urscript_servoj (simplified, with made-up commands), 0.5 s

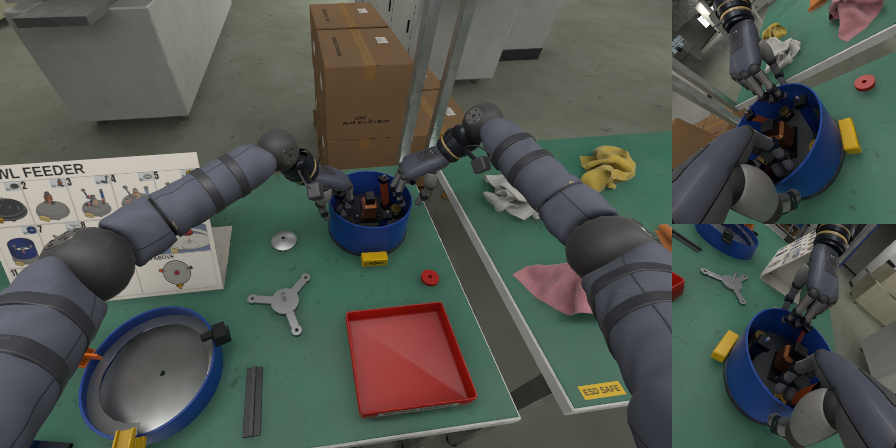R joints 64 33 -51 53 93 -81 -70, 641 -244 931, -1 0 -100, 17 99 0, 22, tips 15 28 124, 24 65 125, 6 65 125, -10 41 66, -21 39 60. L joints 70 11 -73 65 77 -57 -18, 619 -60 932, 0 0 -100, -40 91 0, 22, tips 15 -28 125, 24 -65 126, 6 -65 125, -10 -40 66, -22 -39 60. Torso joints 728. Base. Head -6 48. Camera 130 -9 1438, 67 -7 -74, -11 -99 0
right: servoj([1.1118, 0.5795, -0.8937, 0.9259, 1.6311, -1.4208, -1.2300])
right: rq_move(197)
right: set_thumb([0.015, 0.028, 0.124])
right: set_index([0.024, 0.065, 0.125])
right: set_middle([0.006, 0.065, 0.125])
right: set_ring([-0.010, 0.041, 0.066])
right: set_little([-0.021, 0.039, 0.060])
left: servoj([1.2159, 0.1922, -1.2748, 1.1431, 1.3458, -1.0015, -0.3173])
left: rq_move(196)
left: set_thumb([0.015, -0.028, 0.125])
left: set_index([0.024, -0.065, 0.126])
left: set_middle([0.006, -0.065, 0.125])
left: set_ring([-0.010, -0.040, 0.066])
left: set_little([-0.022, -0.039, 0.060])
set_torso([0.728])
set_base([0.000, 0.000, 0.0000])
set_head([-0.1117, 0.8364])

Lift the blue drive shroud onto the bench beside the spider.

right: servoj([1.1089, 0.5777, -0.8930, 0.9209, 1.6296, -1.4164, -1.2355])
right: rq_move(223)
right: set_thumb([0.015, 0.034, 0.124])
right: set_index([0.024, 0.060, 0.125])
right: set_middle([0.006, 0.060, 0.125])
right: set_ring([-0.010, 0.040, 0.067])
left: servoj([1.2120, 0.1933, -1.2761, 1.1461, 1.3420, -0.9972, -0.3160])
left: rq_move(224)
left: set_thumb([0.015, -0.034, 0.125])
left: set_index([0.024, -0.059, 0.126])
left: set_middle([0.006, -0.060, 0.125])
left: set_little([-0.021, -0.039, 0.060])
set_base([0.000, 0.000, -0.0003])
set_head([-0.1129, 0.8377])
